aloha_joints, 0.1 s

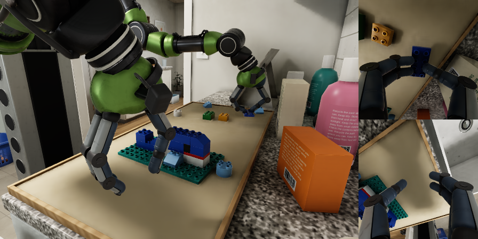R joints 14 22 76 39 -91 100, 616 -280 95, 0 0 -100, -36 -93 0, 43, tips 0 -31 145, 12 29 147, -12 30 146. L joints 0 21 71 -16 -55 -154, 660 248 56, 0 0 -100, 93 36 0, 14, tips 0 16 129, 12 -15 131, -12 -16 131. Torso joints 803. Base. Camera 793 -476 251, -46 84 -30, 88 48 0
[0.002, 0.360, 1.246, -0.286, -0.959, -2.689, 0.11, 0.000, 0.016, 0.129, 0.012, -0.015, 0.131, -0.012, -0.016, 0.131, 0.241, 0.386, 1.320, 0.689, -1.584, 1.753, 0.34, 0.000, -0.031, 0.145, 0.012, 0.029, 0.147, -0.012, 0.030, 0.146, 0.803, 0.000, 0.000, 0.000]

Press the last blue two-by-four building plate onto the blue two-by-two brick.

[-0.115, 0.254, 1.441, -0.302, -1.057, -2.661, 0.00, 0.000, 0.008, 0.125, 0.012, -0.009, 0.128, -0.012, -0.008, 0.127, 0.241, 0.385, 1.321, 0.689, -1.584, 1.753, 0.35, 0.000, -0.031, 0.145, 0.012, 0.030, 0.147, -0.012, 0.030, 0.146, 0.803, 0.000, 0.000, 0.000]
